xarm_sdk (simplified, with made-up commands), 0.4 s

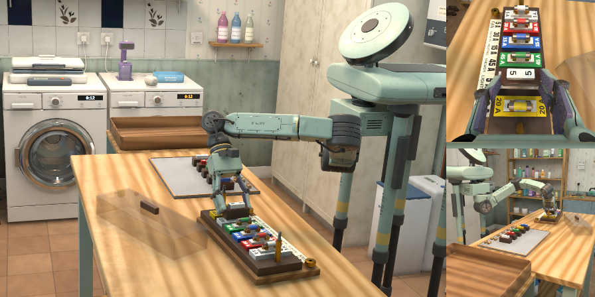R 684 277 86, -7 66 -75, 99 12 1, 67. Base. Camera 1213 1740 708, -30 -91 -28, -95 30 6
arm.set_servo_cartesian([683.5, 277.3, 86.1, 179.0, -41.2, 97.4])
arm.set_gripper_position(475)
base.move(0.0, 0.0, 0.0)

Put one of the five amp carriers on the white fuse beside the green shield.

arm.set_servo_cartesian([683.9, 278.0, 72.3, 179.7, -40.0, 96.8])
arm.set_gripper_position(412)
